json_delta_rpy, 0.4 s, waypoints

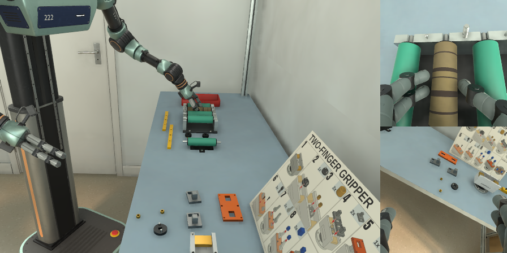R 387 -327 1003, 71 42 -56, 68 -60 41, 126, tips 0 -75 146, 12 74 147, -12 74 147. L 405 534 865, 45 36 -82, 44 -89 -14, 38, tips 0 28 146, 12 -27 146, -12 -26 146. Base. Camera 989 -798 1406, -39 83 -41, 90 44 3

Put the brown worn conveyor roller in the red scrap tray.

{"right": {"position": {"x": 0.1, "y": 0.6, "z": 0.1}, "rotation": {"roll": -0.1, "pitch": 0.0, "yaw": 0.0}}, "left": {"position": {"x": 0.0, "y": 0.3, "z": -0.9}, "rotation": {"roll": -0.3, "pitch": 0.1, "yaw": 0.1}, "grip": 0.22, "thumb": {"thumb_x": 0.0, "thumb_y": -5.0, "thumb_z": 0.0}, "index": {"index_x": 0.0, "index_y": 4.0, "index_z": 1.0}, "middle": {"middle_x": 0.0, "middle_y": 5.0, "middle_z": 0.5}}, "base": {"forward": 0.0, "left": -0.1, "turn_left": 0.0}}
